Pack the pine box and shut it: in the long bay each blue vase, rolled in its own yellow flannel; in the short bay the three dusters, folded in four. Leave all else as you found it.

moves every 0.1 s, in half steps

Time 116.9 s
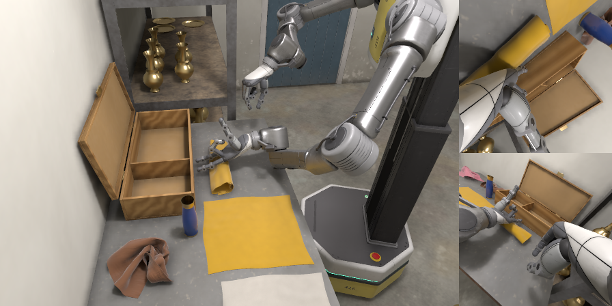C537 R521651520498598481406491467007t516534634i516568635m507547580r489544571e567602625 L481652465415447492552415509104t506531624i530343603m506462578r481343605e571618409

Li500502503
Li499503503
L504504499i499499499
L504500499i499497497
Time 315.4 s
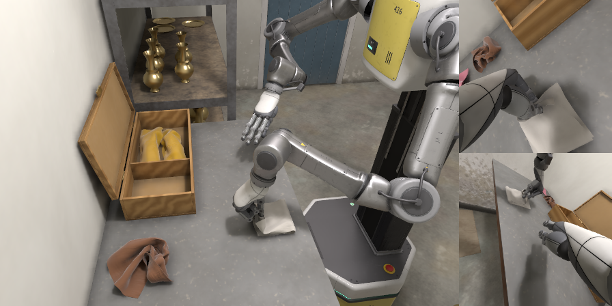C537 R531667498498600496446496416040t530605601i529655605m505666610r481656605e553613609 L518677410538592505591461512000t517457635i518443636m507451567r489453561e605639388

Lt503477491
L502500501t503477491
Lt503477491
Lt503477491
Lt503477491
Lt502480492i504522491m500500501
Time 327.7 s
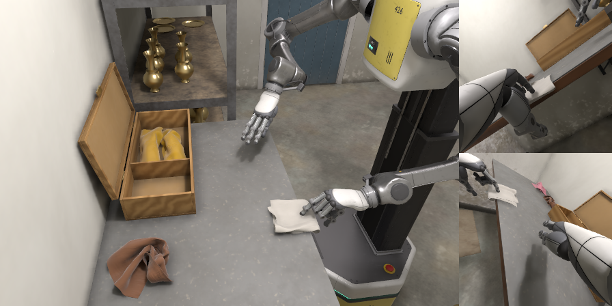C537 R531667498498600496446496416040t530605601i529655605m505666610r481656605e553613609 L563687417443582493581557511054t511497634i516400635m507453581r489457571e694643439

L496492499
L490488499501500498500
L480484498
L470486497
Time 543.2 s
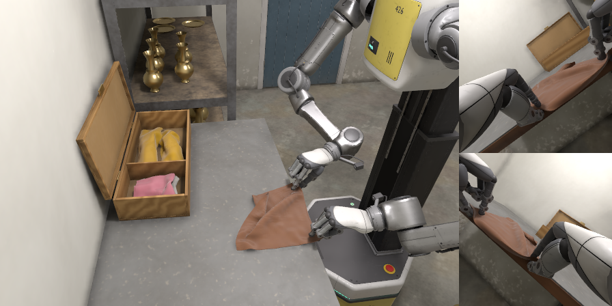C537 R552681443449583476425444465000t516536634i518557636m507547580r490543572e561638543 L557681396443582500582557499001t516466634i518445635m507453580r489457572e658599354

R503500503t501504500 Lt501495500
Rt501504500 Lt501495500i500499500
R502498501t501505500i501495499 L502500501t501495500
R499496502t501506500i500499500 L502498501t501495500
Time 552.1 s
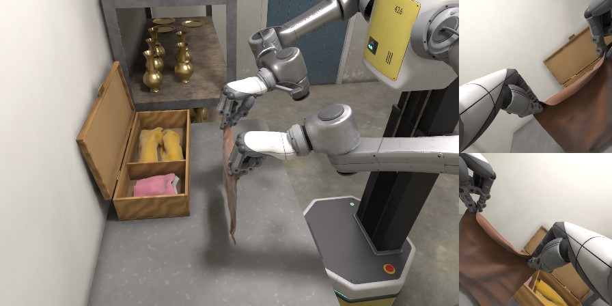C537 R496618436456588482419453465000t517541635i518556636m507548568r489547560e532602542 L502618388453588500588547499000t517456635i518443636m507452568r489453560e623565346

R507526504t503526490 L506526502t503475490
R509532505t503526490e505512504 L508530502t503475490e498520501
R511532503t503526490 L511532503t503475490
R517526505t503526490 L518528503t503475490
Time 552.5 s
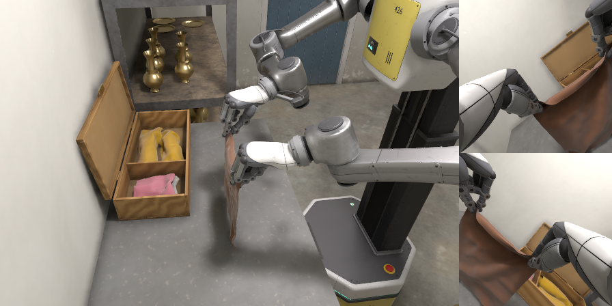C537 R497625437456588482419453465000t517541635i518556636m507548568r489547560e533605543 L503626388453588500588547499000t517456635i518443636m507452568r489453560e623569346

R525524506t503526490 L524524503t503475490
R532520505t503526490 L532520505t503475490
R538518507t503526490 L538518507t503475490
R539518508t503526490 L539518508t503475490
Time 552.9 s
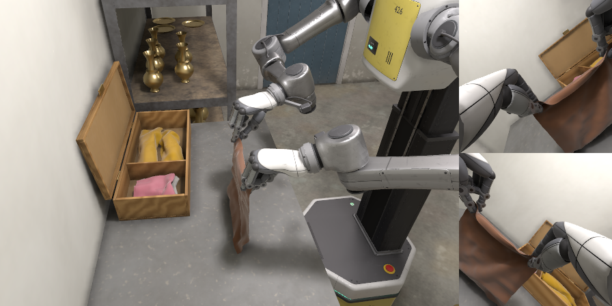C537 R504630438456588482419453465000t517541635i518556636m507548568r489547560e536610543 L510630389453588500588547499000t517456635i518443636m507452568r489453560e628571346

R538520507t503526490e509514498 L539518508t503475490
R536520507501500498500t503526490 L536520507501502498500t503475490
R534522506t503526490 L534520506t503475490
R532522505t503526490 L534522506t503475490
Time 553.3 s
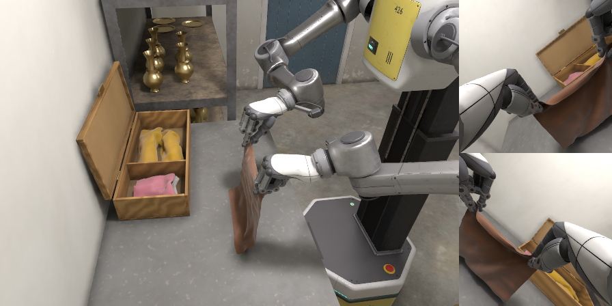C537 R511634439457588482419453465000t517541635i518556636m507548568r489547560e538614544 L517634390453588501588547498000t517456635i518443636m507452568r489453560e633572346

R532522505t503526490 L534524506t503475490
R532524505501500498500t503526490 L532524505501500498500t503475490
R532526505t503526490 L530524505t503475490e510506501
R530526505501500498500t503526490e509512497 L528526504499500498500t503475490
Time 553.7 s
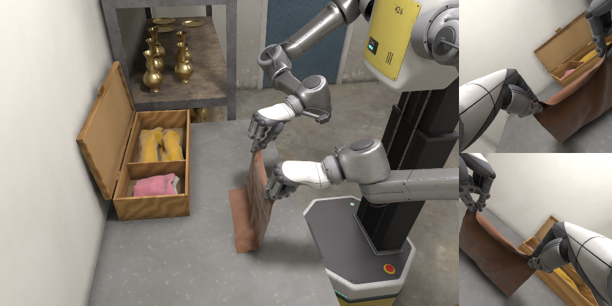C537 R518641439458589482418454465000t517541635i518556636m507548568r489547560e541618544 L524641391454589501589546498000t517456635i518443636m507452568r489453560e637574346

R527526506t503526490 L528528504499500498500t503475490
R525528506501500496500t503526490 L527528506499500496500t503475490
R526530504t503526490 L525528506t503475490
R524530503503500497500t503526490 L524528505501500496500t503475490
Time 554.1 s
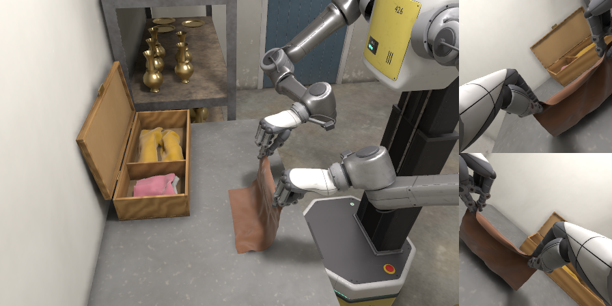C537 R523647440460590483417456465000t517541635i518556636m507548568r489547560e544622544 L529647391456590501590544498000t517456635i518443636m507452568r489453560e640576346

R524530505503500497500t503526490 L524530505501500496500t503475490
R521528506501500496500t503526490e508510500 L520528504499500496500t503475490
R517526505501500496500t503526490 L518526503499500496500t503475490
R511518503t503526490 L513518504t503475490
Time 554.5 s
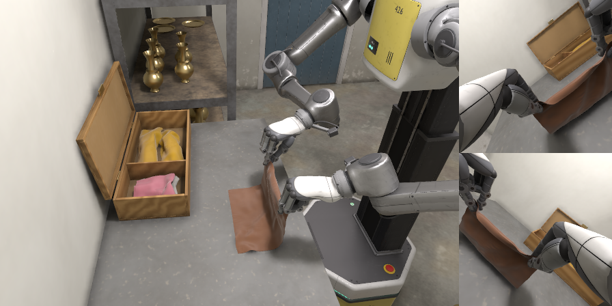C537 R527654441462591484416459464000t517541635i518556636m507548568r489547560e546625544 L533654392459591501591541498000t517456635i518443636m507452568r489453560e642580347

R510510503501500498500t503526490 L509510505t503475490
R506504502t503526490 Lt503475490
Rt503526490 L502500501t503475490
Rt503526490 Lt503475490
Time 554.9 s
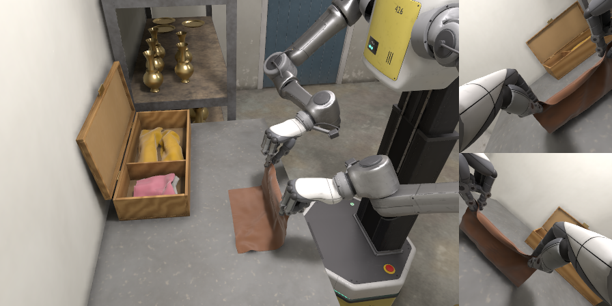C537 R528655441462591484416459464000t517541635i518556636m507548568r489547560e547626544 L534655392459591501591541498000t517456635i518443636m507452568r489453560e642581347

Rt503526490 Lt503475490
Rt503526490 Lt503475490
R499498502501500498500t503526490 L499498502499500498500t503475490
R496500501501500496500t503526490 L498500501500500494500t503475490
R489502501500500492500t503526490 L489502501501500490500t503475490
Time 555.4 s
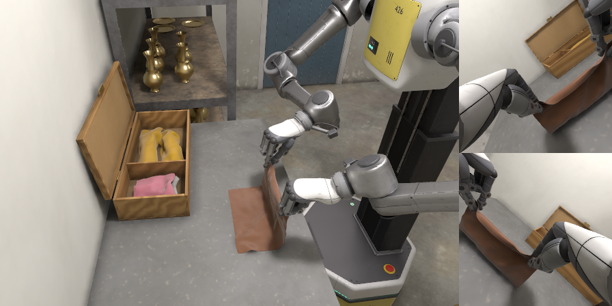C537 R527655441464592485415461464000t517541635i518556636m507548568r489547560e547625544 L533655392461592501592539498000t517456635i518443636m507452568r489453560e641580347

R484504499502500486500t503526490 L483502501502500486500t503475490
R479506500504500480500t503526490 L477504501501500482500t503475490
R475506499503500478500t503526490 L473506498502502480500t503475490
R473506500503500478500t503526490e486484498 L473508498503502478500t503475490
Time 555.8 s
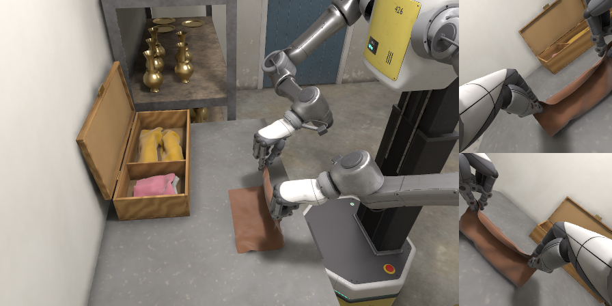C537 R522657440479597487410475463000t517541635i518556636m507548568r489547560e546624544 L528657391475597503597525498000t517456635i518443636m507452568r489453560e633577346

R473508500504500478500t503526490 L473508498501500475500t503475490
R471508498504500478500t503526490 L471508498501500475500t503475490
R471508498503502478500t503526490 L471506498503500478500t503475490
R471508498503502478500t503526490 L471508498503500478500t503475490
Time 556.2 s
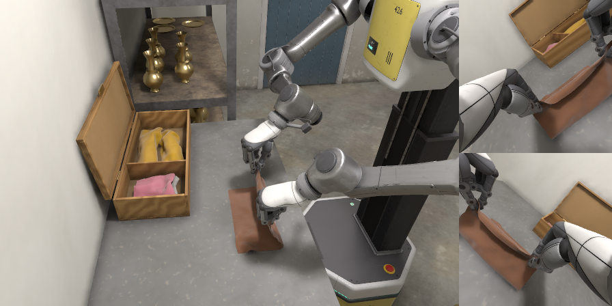C537 R517659439493599490408490463000t517541635i518556636m507548568r489547560e543621543 L523660390490599505599510498000t517455635i518442636m507452568r489453560e621572347

R471510500504500478500t503526490 L471508500503500478500t503475490
R471512500505500476500t503526490 L471510500503500478500t503475490
R471514500503502476500t503526490 L471512498503500476500t503475490
R471514498503502478500t503526490 L473514498503500476500t503475490e430482518
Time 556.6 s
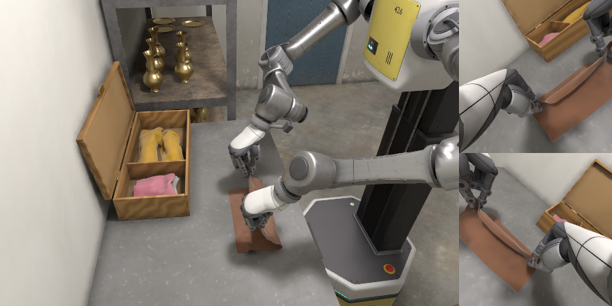C537 R511663439513599494407510464000t517542635i518556636m507548568r489547560e542618540 L516663389509599508600491498000t517455635i518442636m507452568r489453560e609569349

R471516498502502480500t503526490 L473516500503498478500t503475490e431488521
R473520500502504480500t503526490 L473520498503498478500t503475490e432494523
R475524501503504478500t503526490 L473524498503498478500t503475490
R475526499503502478500t503526490 L475524499503500478500t503475490
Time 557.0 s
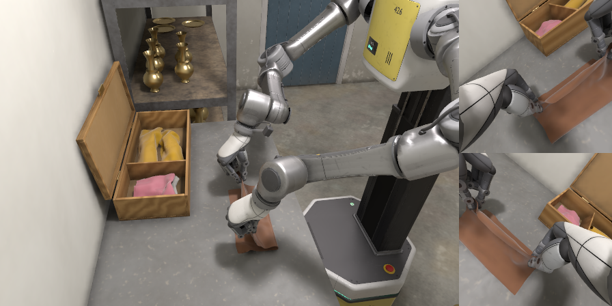C537 R505668438529596496409526466000t517542635i518556636m507548568r489547560e541616536 L511668389526596511597474499000t517455635i518442636m507452568r489453560e595567353

R477526499502502480500t503526490 L477526499501500477500t503475490
R481526501503502482500t503526490 L481528501501498482500t503475490
R485526502503502484500t503526490 L487526502501498484500t503475490
R492520500501502490500t503526490 L493520502500500487500t503475490
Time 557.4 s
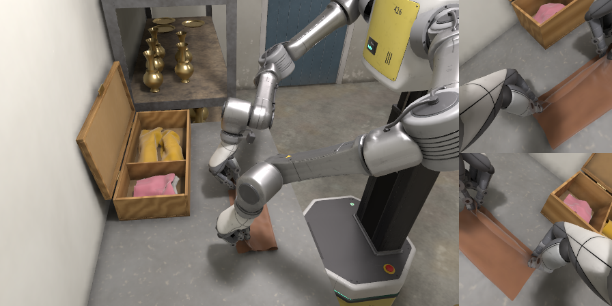C537 R502674437542591497414539468000t517542635i518556636m507548568r489547560e541613529 L507674388539591513592461498000t517455635i518442636m507452568r489453560e584569359

R496512501500502494500t503526490 L497512503500500494500t503475490
R499504502501500498500t503526490 L499504502t503475490
Rt503526490 Lt503475490
Rt503526490 Lt503475490
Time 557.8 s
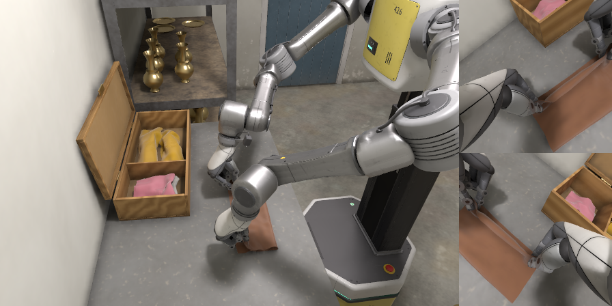C537 R501675437543590498414541468000t517542635i518556636m507548568r489547560e542612527 L507676388540591513591460498000t517455635i518442636m507452568r489453560e582570360

Rt503526490 Lt503475490
Rt503526490 Lt503475490
R503500503499502498500t503526490 L504498501501498496500t503475490
R505500504498502493500t503526490 L506498502504498493500t503475490
R506500506497502491500t503526490 L506498502506498494500t503475490
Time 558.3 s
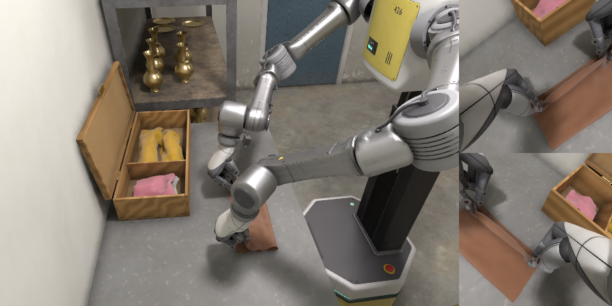C537 R501676437546589497415542469000t517542635i518556636m507548568r489547560e542613527 L508676388542589515590457499000t517455635i518442636m507452568r489453560e581571361

R505498506496502493500t503526490 L506500500506496494500t503475490
R505498504497502495500t503526490 Lt503475490
Rt503526490 L504498501501500498500t503475490
Rt503526490 Lt503475490
